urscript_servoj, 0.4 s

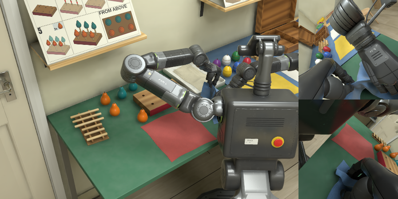R joints 114 16 -93 123 108 -48 -20, 277 89 17, -2 3 -100, -51 86 4, 21, tips 15 27 124, 21 65 125, 4 62 125, -12 60 122, -28 64 109. L joints -21 117 60 138 110 -50 14, 376 140 107, 0 0 -100, -55 84 0, 0, tips 14 -41 124, 22 -50 126, 7 -50 126, -12 -47 121, -28 -49 110. Torso joints 110. Base. Camera -971 414 1083, 78 2 -62, 2 -100 0
servoj([1.9957, 0.2870, -1.6174, 2.1418, 1.8926, -0.8353, -0.3442]) # right
rq_move(198) # right
set_thumb([0.015, 0.027, 0.124]) # right
set_index([0.021, 0.065, 0.125]) # right
set_middle([0.004, 0.062, 0.125]) # right
set_ring([-0.012, 0.060, 0.122]) # right
set_little([-0.028, 0.064, 0.109]) # right
servoj([-0.3611, 2.0397, 1.0450, 2.4047, 1.9139, -0.8800, 0.2475]) # left
rq_move(255) # left
set_thumb([0.014, -0.041, 0.124]) # left
set_index([0.022, -0.050, 0.126]) # left
set_middle([0.007, -0.050, 0.126]) # left
set_ring([-0.012, -0.047, 0.121]) # left
set_little([-0.028, -0.049, 0.110]) # left
set_torso([0.110])
set_base([0.000, 0.000, 0.0000])

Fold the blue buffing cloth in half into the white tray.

rq_move(231) # right
set_thumb([0.015, 0.033, 0.124]) # right
set_index([0.021, 0.059, 0.125]) # right
set_middle([0.004, 0.054, 0.125]) # right
set_ring([-0.012, 0.052, 0.122]) # right
set_little([-0.028, 0.056, 0.109]) # right
set_thumb([0.020, -0.080, 0.102]) # left
set_index([0.019, -0.026, 0.114]) # left
set_middle([0.005, -0.038, 0.119]) # left
set_base([0.000, 0.000, -0.0005])
